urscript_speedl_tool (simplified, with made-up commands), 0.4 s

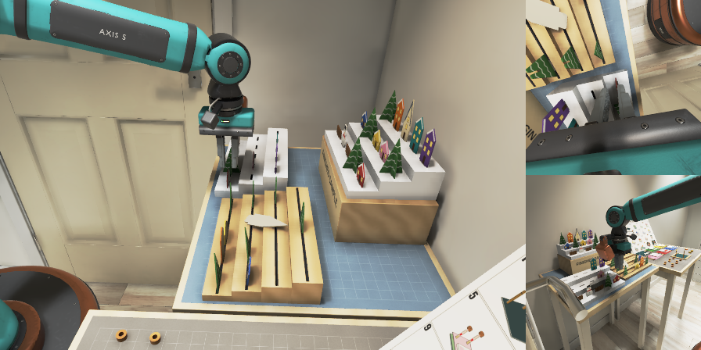R -68 383 675, 0 100 0, -100 0 6, 16. Camera 475, 1 53 85, 100 -2 0

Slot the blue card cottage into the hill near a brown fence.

speedl(in_tool([0.264, -0.069, -0.033, 0.00, -0.01, -0.03]), a=5)
rq_move(218)
